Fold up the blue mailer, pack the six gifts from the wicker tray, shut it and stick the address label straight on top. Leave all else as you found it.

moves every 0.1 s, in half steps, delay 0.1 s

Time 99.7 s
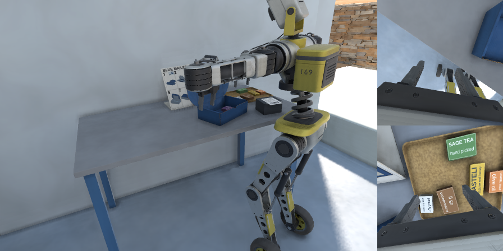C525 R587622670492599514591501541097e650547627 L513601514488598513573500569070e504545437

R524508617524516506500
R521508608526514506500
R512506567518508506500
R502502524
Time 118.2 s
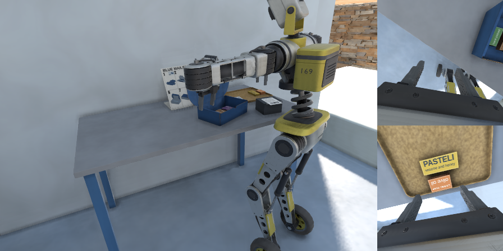C525 R626625677500600500466500594087e670548624 L513601514488599513573500569070e504545437

hold
R496530500500500500497
R492560499500498500500
R494566499
R498552500
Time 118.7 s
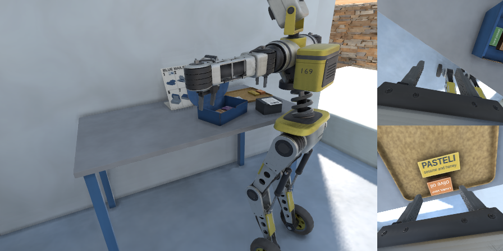C525 R625633677500600500465500594084e667552625 L513601514488599513573500569070e504545437

R500544500
R500540500
R498524500
hold
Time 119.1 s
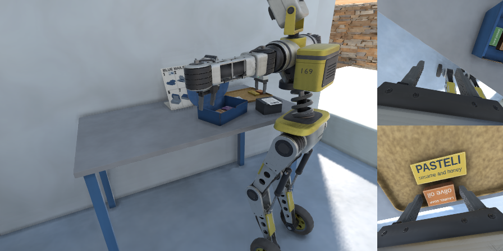C525 R625642677500600500465500594084e664556625 L513601514488599513573500569070e504545437

R500500500
R502500500502500500468
hold
hold
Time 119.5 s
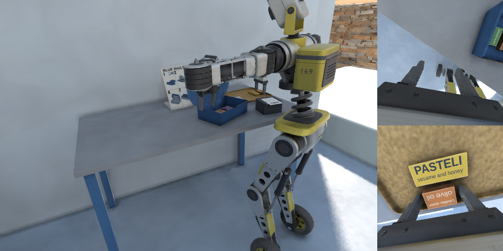C525 R625642676500600500465500594064e664556625 L513601514488599513573500569070e504545437

hold
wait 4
R498462500
R496426498498498500500e520464500
R491412487496496498500e520456498
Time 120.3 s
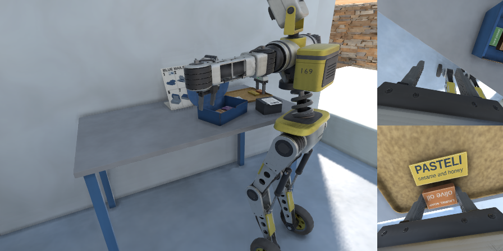C525 R624634677500600500465500594064e667552625 L513601514488599512573500569070e504545437

R479420470495494494500
R459442444491488489500
R441464421487484485500
R431476412489480483500
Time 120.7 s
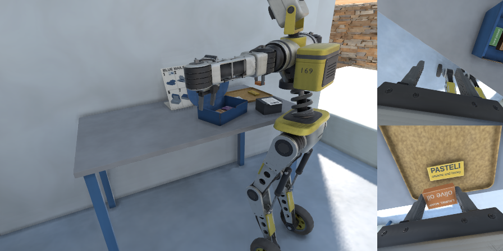C525 R618622668505600496459506591064e666547625 L514601514488599512573500569070e504544437

R431478412493480485500e459486510
R431480412497478490500e457484508 Le500502500
R431482412501476492500e455484506
R429484414506476495500
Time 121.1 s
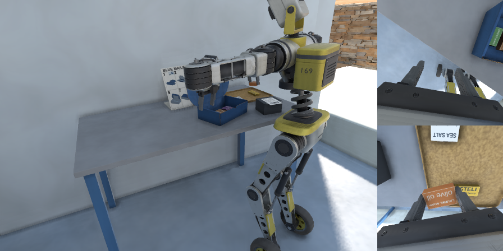C525 R603618649516599494446514583064e657543627 L513601514488599512572500569070e504545437

R427484415510476499500
R423486417512476505500
R421488419511478509500
R419488419507482513500e440488497
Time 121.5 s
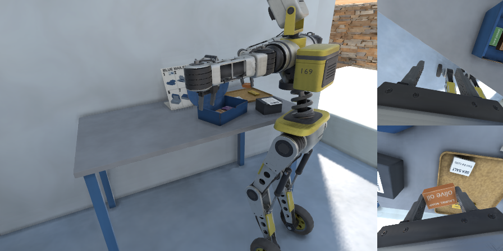C525 R584614628515599507430506571064e646542627 L513601514488599513573500569070e504545437

R417488418503486514500
R415488418499492514500
R415492418495496512500
R415496420491498509500
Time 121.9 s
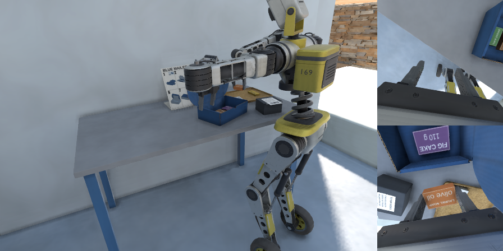C525 R566612611505600508425499566064e631541625 L513601514488599513573500569070e504546437

R415498420491500507500e418504475
R415500418491504507500
R417504416492506505500
R417510418494508503500
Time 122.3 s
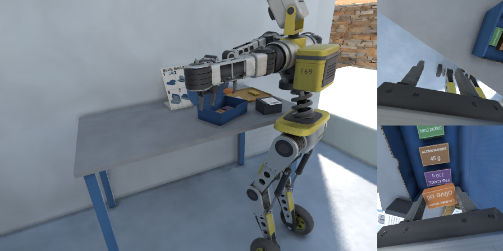C525 R550612595501600502426500568064e613544619 L513601514488598512573500569070e504545437

R417512420498508504500
R421516421500508502500e417512437
R428516427500508502500e427510435
R456510456500506502500
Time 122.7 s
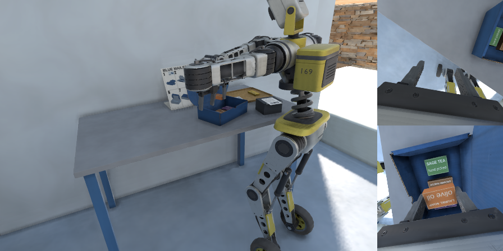C525 R532615578500600500431500572064e595547605 L513601514488598512573500569070e504545437

R485504487
hold
hold
hold
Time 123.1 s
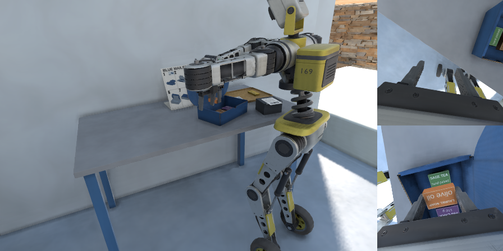C525 R529616574499600500432500573064e594548604 L513601514488599513573500569070e504545437

hold
R502538500502500498500
R502576500
R502590500500498498500
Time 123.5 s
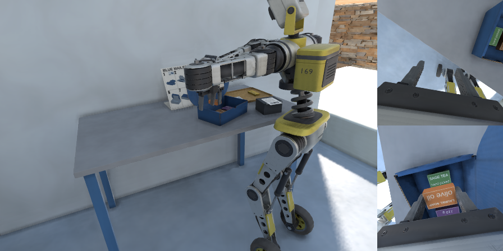C525 R529624574500600500432500573064e593552602 L513601514488599513573500569070e504545437

R500578502
R500556500
R500534500
R500516500e500500498
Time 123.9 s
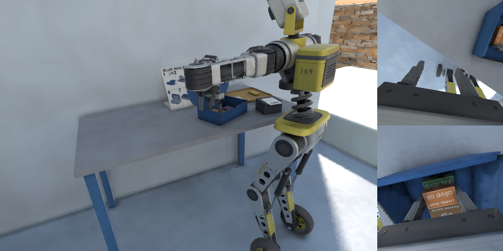C525 R529637574501600500431500573064e592560600 L513601514488599513573500569070e504545437

R500504500500500500514
R500500500500500500508
hold
hold
